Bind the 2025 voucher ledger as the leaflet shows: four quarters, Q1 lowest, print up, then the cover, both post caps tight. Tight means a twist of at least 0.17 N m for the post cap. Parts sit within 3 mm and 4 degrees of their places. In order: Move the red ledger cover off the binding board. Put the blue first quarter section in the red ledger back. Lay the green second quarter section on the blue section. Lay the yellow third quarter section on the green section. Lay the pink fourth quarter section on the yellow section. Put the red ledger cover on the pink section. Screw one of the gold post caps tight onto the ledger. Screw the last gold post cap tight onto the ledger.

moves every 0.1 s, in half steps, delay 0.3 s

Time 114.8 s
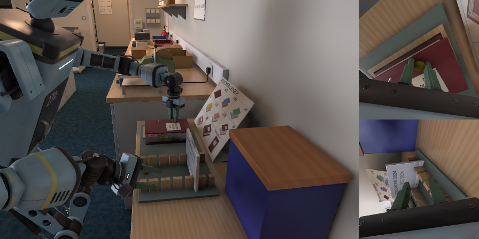C525 R484623402575549544469585458040e403566319 L493636540499600502567502425023e426569575

L502500500498608500500
L502500498498610502500
L502500498498610502500
L502500498498610500500
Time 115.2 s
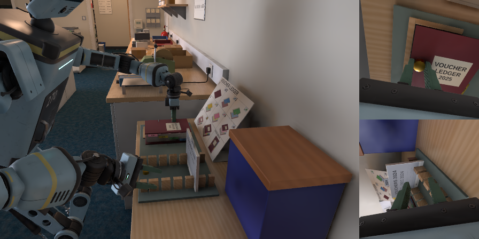C525 R484623402575549544469585458040e403566319 L492636540499600502491502400023e426568576

L502500498498610500500
L501500496498610500500
L501500496498610500500e504488500
L500500496498610502500
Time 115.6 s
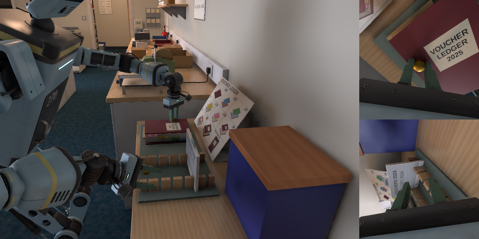C525 R484623402575549544469585458040e403566319 L493636540499600502421500438023e427566576

L500500496498608502500
L500502496498608502500
L500502496498610502500
L500502496500610504500
